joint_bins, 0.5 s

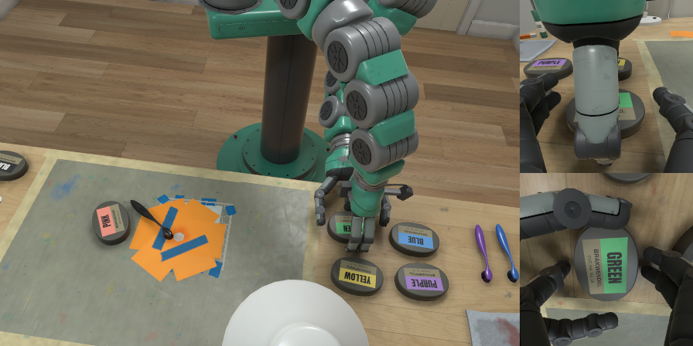R joints 19 24 -20 6 11 27 29, 777 -77 16, 0 0 -100, 98 -19 0, 80, tips 0 -49 145, 12 48 146, -12 47 147. L joints -44 19 26 28 -7 -25 58, 773 -79 39, 96 -18 -22, -20 -97 -10, 105, tips 0 62 145, 12 -60 147, -12 -60 146. Camera 1202 -379 747, -62 15 -77, 19 98 5

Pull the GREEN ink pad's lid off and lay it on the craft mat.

128 128 128 128 128 128 128 163 128 128 128 128 128 128 128 128 128 127 131 128 127 123 127 134 212 128 128 128 128 128 128 128 128 128
